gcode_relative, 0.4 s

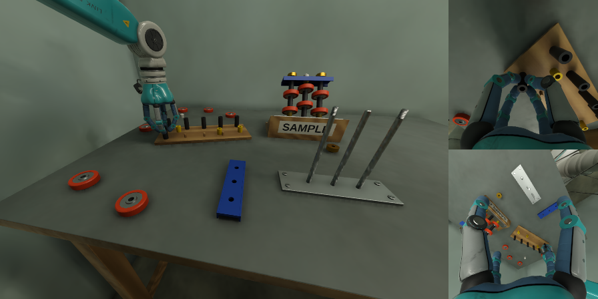R 448 -183 368, 0 0 -100, 0 100 0, 126, tips 0 -73 123, 72 0 123, 0 72 123, -72 0 123. L 584 200 44, -1 0 -100, 98 22 -1, 14, tips 0 12 124, 15 0 123, 0 -15 123, -14 0 123. Base. Head 2 30. Camera 168 3 214, 87 3 -50, 4 -100 0

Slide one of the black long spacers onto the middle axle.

T2 G91 G1 X-2.8 Y0.1 Z26.5 A0.0 B0.0 C0.0 S0.0
T2 M100 (thumb) 0.0 -5.5 -3.1
T2 M100 (index) -6.9 0.0 -3.2
T2 M100 (middle) 0.0 6.6 -3.1
T2 M100 (ring) 6.7 0.0 -3.3
